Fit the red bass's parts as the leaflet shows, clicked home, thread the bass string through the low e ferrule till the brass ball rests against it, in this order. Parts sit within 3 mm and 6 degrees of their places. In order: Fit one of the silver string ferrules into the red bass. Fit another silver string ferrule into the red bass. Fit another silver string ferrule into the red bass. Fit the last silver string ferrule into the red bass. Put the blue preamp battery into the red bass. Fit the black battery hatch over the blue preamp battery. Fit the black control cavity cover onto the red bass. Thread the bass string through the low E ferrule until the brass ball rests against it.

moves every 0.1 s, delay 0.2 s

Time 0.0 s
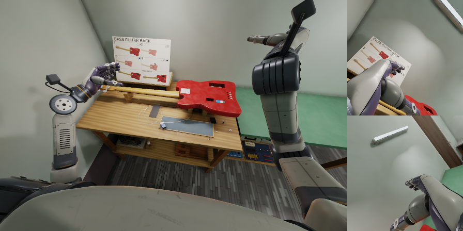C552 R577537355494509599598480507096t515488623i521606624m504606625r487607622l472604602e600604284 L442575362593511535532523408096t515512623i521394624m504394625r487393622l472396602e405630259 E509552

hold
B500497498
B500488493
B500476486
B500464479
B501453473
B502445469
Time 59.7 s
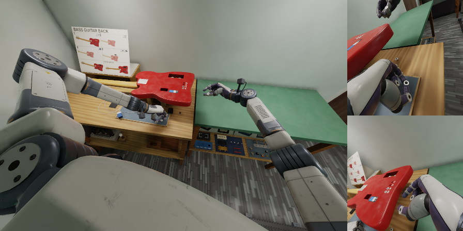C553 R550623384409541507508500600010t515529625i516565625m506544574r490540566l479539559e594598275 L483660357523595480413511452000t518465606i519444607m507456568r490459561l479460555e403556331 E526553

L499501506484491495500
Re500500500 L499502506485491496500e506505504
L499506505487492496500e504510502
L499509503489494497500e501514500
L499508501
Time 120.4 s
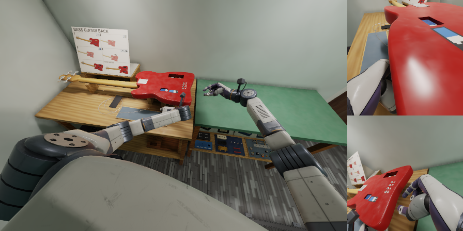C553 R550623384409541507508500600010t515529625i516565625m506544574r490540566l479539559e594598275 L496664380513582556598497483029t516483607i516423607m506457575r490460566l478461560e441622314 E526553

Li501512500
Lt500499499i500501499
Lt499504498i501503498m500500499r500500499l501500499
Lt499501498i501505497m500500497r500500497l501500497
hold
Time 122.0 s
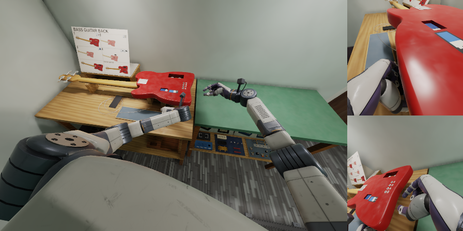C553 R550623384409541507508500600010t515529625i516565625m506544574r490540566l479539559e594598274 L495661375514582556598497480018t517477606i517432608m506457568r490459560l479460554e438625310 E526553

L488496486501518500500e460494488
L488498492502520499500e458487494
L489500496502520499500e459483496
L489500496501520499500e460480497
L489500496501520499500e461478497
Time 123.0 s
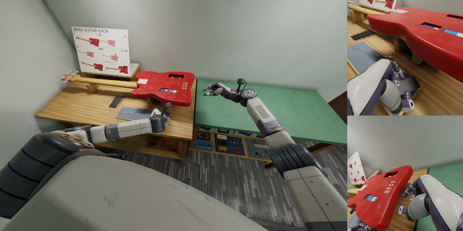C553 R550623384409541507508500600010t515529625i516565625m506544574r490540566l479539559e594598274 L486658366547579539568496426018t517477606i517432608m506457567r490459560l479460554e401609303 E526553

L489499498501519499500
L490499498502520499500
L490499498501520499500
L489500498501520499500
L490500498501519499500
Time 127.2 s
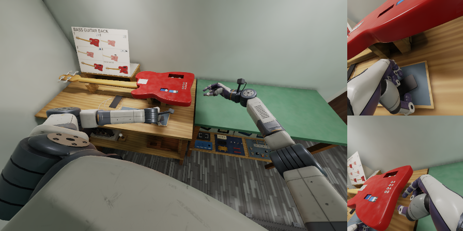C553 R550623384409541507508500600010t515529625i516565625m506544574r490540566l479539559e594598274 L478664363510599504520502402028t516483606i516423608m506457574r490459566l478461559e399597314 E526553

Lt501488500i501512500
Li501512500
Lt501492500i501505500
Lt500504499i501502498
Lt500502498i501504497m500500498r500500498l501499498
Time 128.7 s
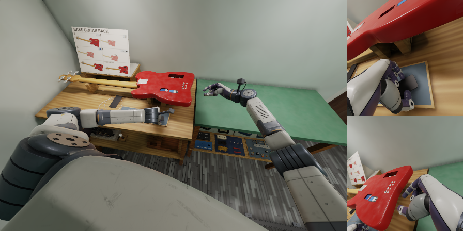C553 R550623384409541507508500600010t515529625i516565625m506544574r490540566l479539559e594598274 L478660363510599504519502402018t517477607i517432609m506456566r490459559l479459553e399595314 E526553

L495445505508508498500r500499499
L496442509509510498500e481464499
L500446517506511499500e488468502
L505452528502511500500
L511464540497510501500
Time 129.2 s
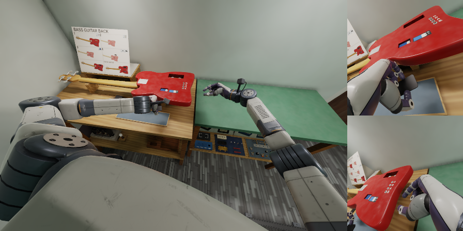C553 R550623384409541507508500600010t515529625i516565625m506544574r490540566l479539559e594598275 L477634367514598514505513401018t517477607i517432609m506456565r490458557l478459552e391580314 E526553

L516478550493510501500
L518492553491510502500
L518502552492509501500
L515508543495507501500
L510512529498504500500
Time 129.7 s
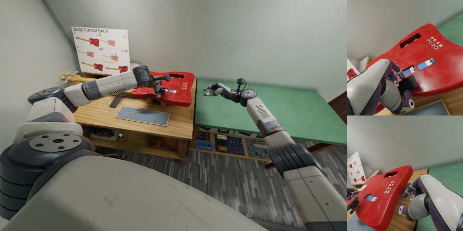C553 R550623384409541507508500600010t515529625i516565625m506544574r490540566l479539559e594598274 L484625389513599501487503401018t517477607i517432609m506456565r490458557l478459552e401582324 E526553

L505511516
hold
hold
hold
L498501500502500498500
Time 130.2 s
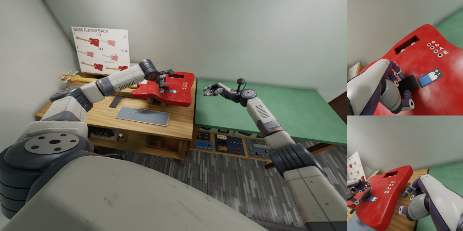C553 R550623384409541507508500600010t515529625i516565625m506544574r490540566l479539559e594598275 L487628398513599498484501401018t517477607i517432609m506456565r490458557l478459552e407585327 E526553

L498502501503500496500
L498503500
L499502500501500498500
L500502500
L500503500
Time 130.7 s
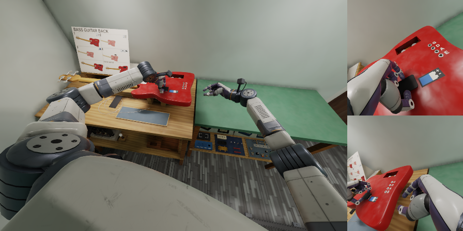C553 R550623384409541507508500600010t515529625i516565625m506544574r490540566l479539559e594598275 L486629398517599501484504401018t517477607i517432609m506456565r490458557l478459552e405585326 E526553

L500503500
L500503500
hold
hold
hold
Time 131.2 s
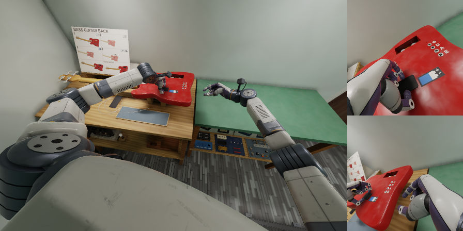C553 R550623384409541507508500600010t515529625i516565625m506544574r490540566l479539559e594598275 L486630398517599501484504401018t517477607i517432609m506456565r490458557l478459552e405586325 E526553

Lt499499499i500504498
Lt500499500i500501500
Lt500501500i500499500
Lt500504500i500497500
Lt499506501i500494500
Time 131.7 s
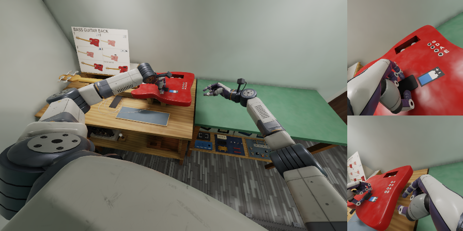C553 R550623384409541507508500600010t515529625i516565625m506544574r490540566l479539559e594598275 L486630398517599501484504401018t517477607i517432609m506456565r490458557l478459552e405586325 E526553

Lt499503500i499494500m500501504r500501504l500501503
Li499496499m500500506
Lm500500506
Lm500500505r500500502l501502503
L500499500m500500504r500500502
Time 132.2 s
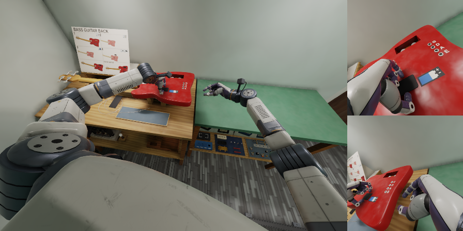C553 R550623384409541507508500600010t515529625i516565625m506544574r490540566l479539559e594598275 L486630398517599501484504401026t516481607i516425608m506456570r490459561l478460555e405586325 E526553

L500498500r500500502l501501503
L500496500r500500502
L500494500t501494500i501506500r500501503l500499502
L500494500499500502500t501488500i501512500
L500496501498500503500i501512500
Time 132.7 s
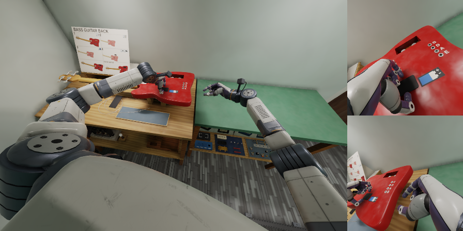C553 R550623384409541507508500600010t515529625i516565625m506544574r490540566l479539559e594598275 L486629398517599501484504401024t516480607i516426608m506456574r490460565l479462559e405585325 E526553

L500499501498500504500i501505500
L499499501498500504500t500496500i500504500
Lt500506499i501502499
L499500500t500503500i500502500
L500506500t500499500i500501500e500498501
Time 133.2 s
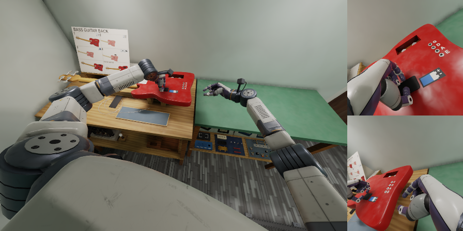C553 R550623384409541507508500600010t515529625i516565625m506544574r490540566l479539559e594598274 L486628398512599498484500401007t517469607i518438608m506456574r490460566l479461559e407585327 E526553

L500511500
L500514500t500496500
L500515500t500498499i500503499
L500518500t501496498i501505498m500500497r500500498l500500498
L499522500t501494498i501507498r500500497l501500497
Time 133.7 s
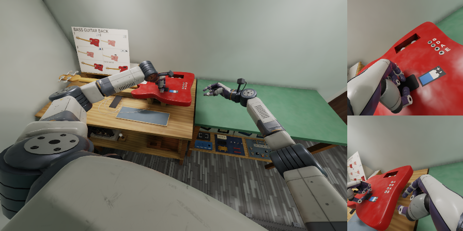C553 R550623384409541507508500600010t515529625i516565625m506544574r490540566l479539559e594598275 L486630399512599499484501401006t517468606i518439607m506456574r490460566l479461559e407585328 E526553

L499521501m500500497r500500497
L499520500m500500497r500500497l501499497
Li500502501m500500497r500500497
L499519499t500500503i500500502m500500497r500500497l500500498
Lt500501503i499499502m500500497r500500497l500500498
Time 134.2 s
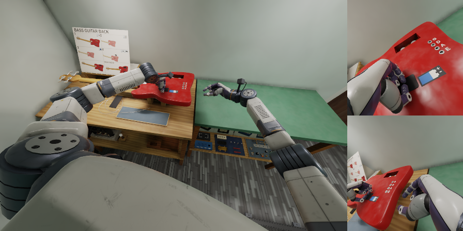C553 R550623384409541507508500600010t515529625i516565625m506544574r490540566l479539559e594598276 L486631400513599500484502401000t518463602i519444604m506456569r490460561l479460555e407586328 E526553

L499516499t500502504i499498503m500500499r500500499
L499510499t500506505i499495503m500500502r500500502l500500502
L499502499t500507504i499491504m500500502r499499505l500500503
L499494499t499509505i498490504m500500507l500501503
L493487498499498501500t498517503i497484503r500499503l500500502
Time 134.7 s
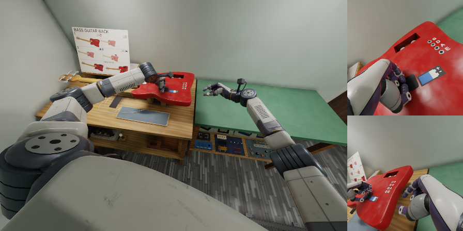C553 R550623384409541507508500600010t515529625i516565625m506544574r490540566l479539559e594598275 L486631399512599499484501401000t518464603i519442605m507456568r490460562l479460556e407585327 E526553

L480482495500495500500t497523506i497477506r500500502l500500502
L467481491502490500500t497515507i498483507r500500502
L457483489505485501500t499509505i499492505l500500502
L454486489507483501500t499503503l501500501
L455488490508482501500l501500501
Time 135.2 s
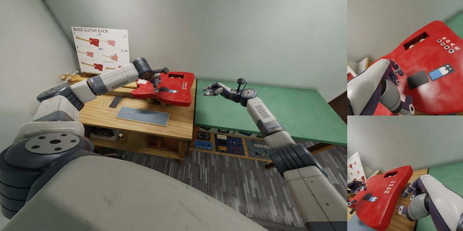C553 R550623384409541507508500600010t515529625i516565625m506544574r490540566l479539559e594598275 L474624395511599503496503400036t515487613i515416614m506456574r490460566l478461559e398580323 E526553

L458491490509482501500t500501500
L459493491509482500500
L459495492509482499500
L460498493508482498500
L459501494507482498500
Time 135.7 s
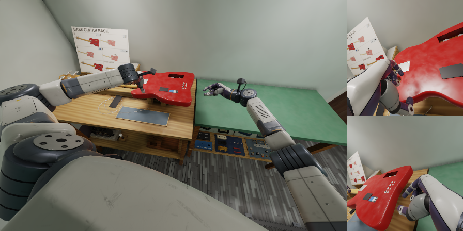C553 R550623384409541507508500600010t515529625i516565625m506544574r490540566l479539559e594598275 L453619392508597521527518405038t515489613i515417614m506456574r490460566l479461559e386570312 E526553

L458504496505481497500
L458506498502480496500
L459510501500480496500
L461514504498481496500
L462518506496481495500
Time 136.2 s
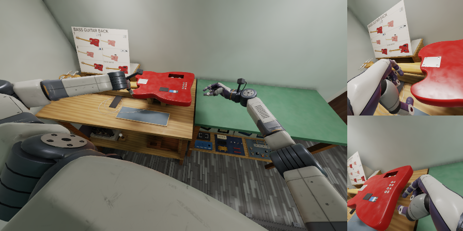C553 R550623384409541507508500600010t515529625i516565625m506544574r490540566l479539559e594598275 L432621390505595530557522421038t515489613i515417614m506456574r490460566l479461559e380561306 E526553

L465520507494481495500
L468522509492482495500
L470523510490483496500
L472524511489483497500
L472526512489483497500e512518514
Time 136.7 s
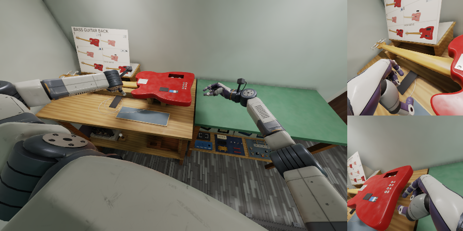C553 R550623384409541507508500600010t515529625i516565625m506544574r490540566l479539559e594598275 L415631394505598520580509441038t515489613i515417614m506456574r490460566l479461559e381564307 E526553

L472528512489483497500e515521516
L470529513490483498500
L468534513490483499500
L471534513493485499500
L476533510496488500500
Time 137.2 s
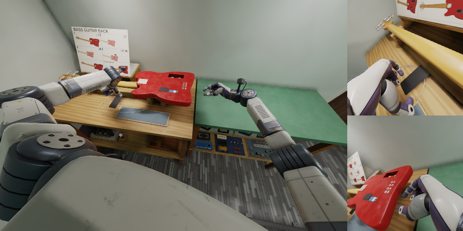C553 R550623384409541507508500600010t515529625i516565625m506544574r490540566l479539559e594598275 L400645399506600503594496467038t515490613i515417614m506456574r490460566l479461559e389576315 E526553

L483525506499492500500
L492512502
hold
hold
hold
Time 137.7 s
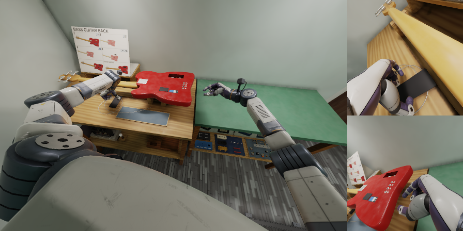C553 R550623384409541507508500600010t515529625i516565625m506544574r490540566l479539559e594598274 L393655402507600500597494479038t515490613i515417614m506456574r490460566l479461559e395582318 E526553

L500509501
L500518502500501501500
L501521502
L501516501t501495495i501506493
L500510500500500500500t500496499i500502500
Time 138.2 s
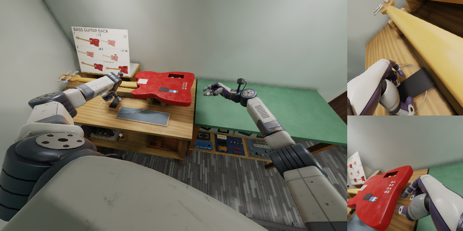C553 R550623384409541507508500600010t515529625i516565625m506544574r490540566l479539559e594598274 L393661402506600500597495478038t515489613i515417614m506456574r490460566l479461559e397585319 E526553

L500506499t500496499i500503500m500500499r500500498l500500499
L500504500t501497496i501503497m499500500r500501500l500501500
L500503500i501503495r500500501l500500501
Lt500503501i500499498m500500501r500500501l500500501
L500501500t499500503i499499502m501500500r500500499
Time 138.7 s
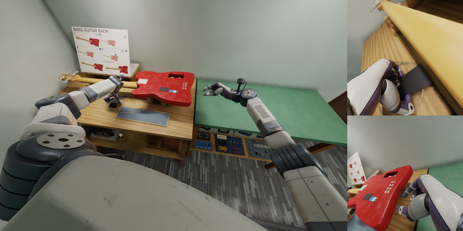C553 R550623384409541507508500600010t515529625i516565625m506544574r490540566l479539559e594598275 L393664403506600500597494478030t516484608i516422609m506456574r490460566l479461559e398587319 E526553

Lt499498502i500502502m501500497r500500497l501500497
hold
Lt500497499i500503499m500500497r500500497
Lt500497499i500503499m500500497r500500497l501500497
Lm500500497
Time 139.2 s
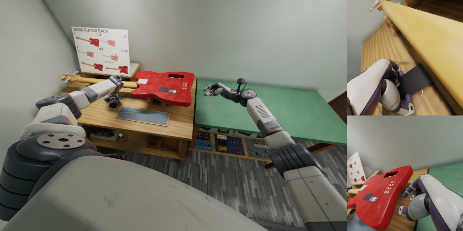C553 R550623384409541507508500600010t515529625i516565625m506544574r490540566l479539559e594598275 L393664403506600500597494478030t515484610i516422610m507456571r490460563l479461557e398587319 E526553

L500499500m500500497r500500497
L500496500i500503499m500500497r500500497l500500498
L500494500m500500497l500500498
L500492500m500500497r500499498l500499498
L502487498500501500500m500500497r500499498
L505478495500503500500m500499498l500499499
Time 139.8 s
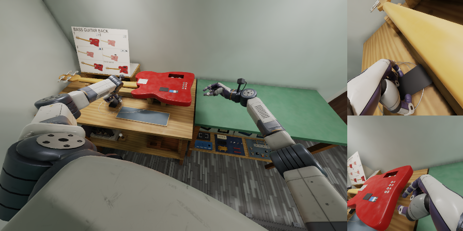C553 R550623384409541507508500600010t515529625i516565625m506544574r490540566l479539559e594598274 L393663402506600500597495478030t515484610i516423610m507456566r490460559l479461553e398586319 E526553

L512467491501506500500t501497499m500499498r500499499l500499499
L519457487502510500500
L526452486504514501500r499499499l500499499
L531452487506517501500r499499499
L536455492508518501500r500499499
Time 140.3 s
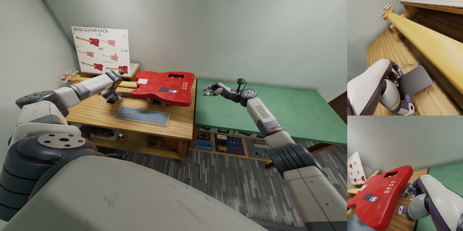C553 R550623384409541507508500600010t515529625i516565625m506544574r490540566l479539559e594598274 L399648399505600502595496468030t516484609i516423610m507455562r490459557l478459552e389576314 E526553

L539460497509518502500r500498499
L541465502509518503500
L544470507508518503500
L546476512507518504500e508504510
L548482515507519505500e513511514
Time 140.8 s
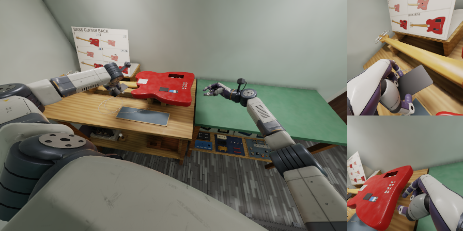C553 R550623384409541507508500600010t515529625i516565625m506544574r490540566l479539559e594598275 L417627397503599515580506441030t516484609i516423610m507455562r490457556l478458551e384568310 E526553

L549486518505519505500e517516517
L550491520503519505500e522520520
L551492523501519506500e528520524
L551496524498519506500e531517525
L549498524495519506500
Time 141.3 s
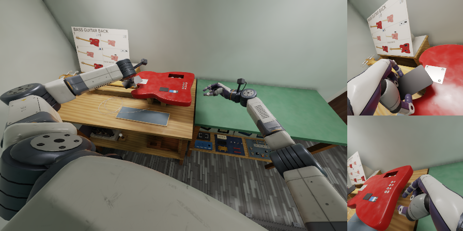C553 R550623384409541507508500600010t515529625i516565625m506544574r490540566l479539559e594598275 L441619405501597523557518419030t516484609i516423610m507455562r490457556l478458551e394576320 E526553

L549500525494518505500
L548502524492518505500
L548503524491518504500
L548504524490518503500
L549506524490517502500
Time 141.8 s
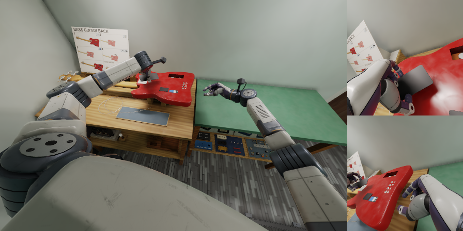C553 R550623384409541507508500600010t515529625i516565625m506544574r490540566l479539559e594598275 L465619417497599512527513404030t516484609i516423610m507455562r490457556l478458551e414582333 E526553

L551507524491517502500
L552508524492517502500
L551510523493516501500
L549511521496514501500
L540512516498510501500
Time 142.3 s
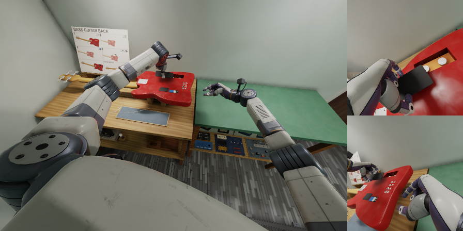C553 R550623384409541507508500600010t515529625i516565625m506544574r490540566l479539559e594598274 L491623428495600497497496400030t516484609i516423610m507455562r490457556l478458551e442580342 E526553

L528511510500505500500
L515509506500502500500t499497500
L505505503
hold
Lt500497499
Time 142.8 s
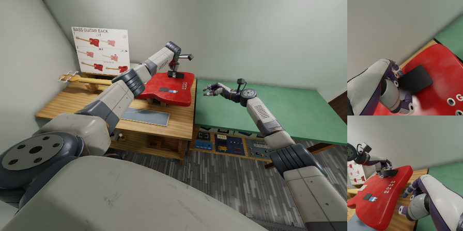C553 R550623384409541507508500600010t515529625i516565625m506544574r490540566l479539559e594598275 L506627434493600494484493402030t515484609i516423610m507455562r490457556l478458551e460577344 E526553

Lt501497499
L500500500500500499500
L500501500498499497500
L499502500496499494500
L499502501495499493500
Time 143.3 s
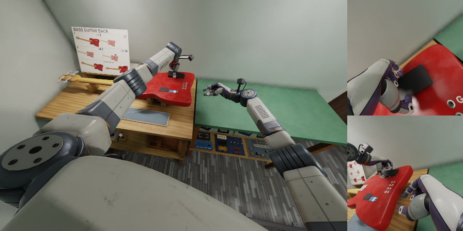C553 R550623384409541507508500600010t515529625i516565625m506544574r490540566l479539559e594598275 L506628435494600494484493402030t515484609i516423610m507455562r490457556l478458551e460578344 E526553

L499502501495499493500
L500502501
L500502500499500498500
L500502500
L500503500
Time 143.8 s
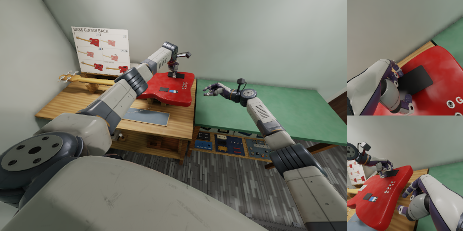C553 R550623384409541507508500600010t515529625i516565625m506544574r490540566l479539559e594598274 L506629435503599487485487402030t515484609i516423610m507455562r490457556l478458551e461577344 E526553

L500503500
L500503500
hold
hold
L500502500i500502500
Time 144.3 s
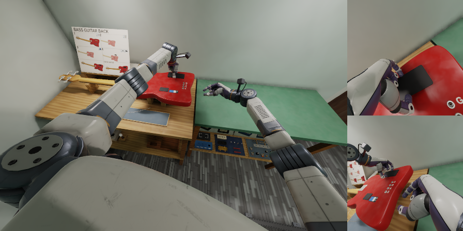C553 R550623384409541507508500600010t515529625i516565625m506544574r490540566l479539559e594598275 L506630435504599487484488402030t515484609i516423609m507455562r490457556l478458551e461577344 E526553

L500500500t500499500i500501500
L500499500t500501502i500499502
L500497500t499502504i500497504
L500495500t499502504
L500494500t501498497i500503497m499501512r500503510l501503509
L499496500503500498500t503490493i501509495
L499499500506500495500t502490494r500502508
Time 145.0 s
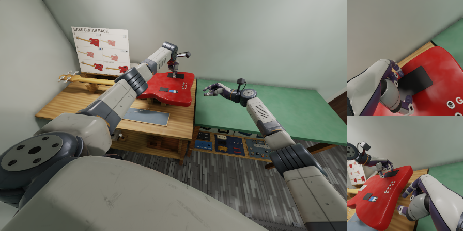C553 R550623384409541507508500600010t515529625i516565625m506544574r490540566l479539559e594598275 L506628435503599487485488402033t514487613i516421613m507455563r490457556l478459551e461576344 E526553

L498503499508500494500t501493497i501506499m500500503e470515497
L499502499507500494500t499503499i500503499l500499500
L500501499505500496500t500502499i501505498m500500498r500500499l500499498
L501502499t501500500i500501500m501500500r500500501l500499500
L501506500t501498500r500500501
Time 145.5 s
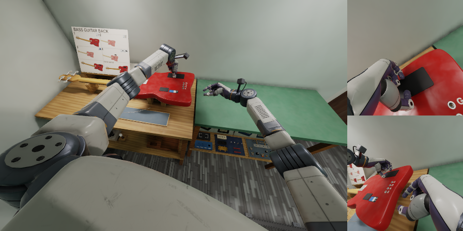C553 R550623384409541507508500600010t515529625i516565625m506544574r490540566l479539559e594598274 L506628435511599497484499401019t516478606i517432607m506457574r490460566l479461560e450582343 E526553

L499511501t501496500m500500501r500500501l500500501
L499514500t499499500i500502500
L500515500t500496499i501505498m500500498r500500498l500500498
L499520500t500494499i501507498m500500497r500500497
L499524501m500500497r500500497l501500497
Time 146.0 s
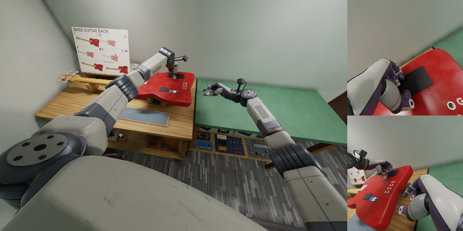C553 R550623384409541507508500600010t515529625i516565625m506544574r490540566l479539559e594598275 L506630435512599499484501401016t517476605i517433607m506457574r490460566l478461560e451583343 E526553

L499523502t500495500m500500497r500500497
Lt500497502i500500501m500500497r500500497l501499498
Lt500500503i500498502m500500497r500500497l501500498
L499521502i499496503m500500497r500500497l500500498
Lr500499498l500500498
